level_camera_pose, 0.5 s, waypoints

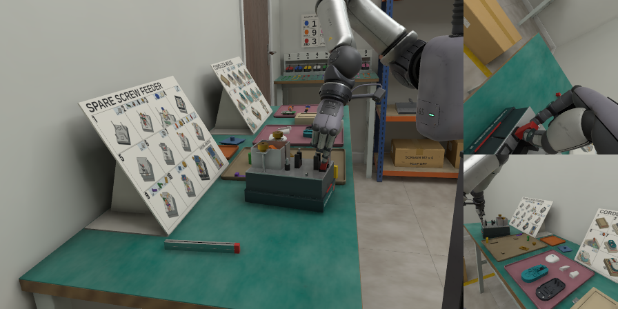R 181 257 758, -13 98 15, -43 8 -90, 0, tips 12 29 105, 13 47 106, 5 36 58, -8 35 51. Base. Camera 369, -2 30 95, 100 6 0
R545564440487598515457508410000t500500500i500500500m500500500r500500500 B500500500

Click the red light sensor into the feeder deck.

R545565440491599507458503409000t501508498i501492497r500500501
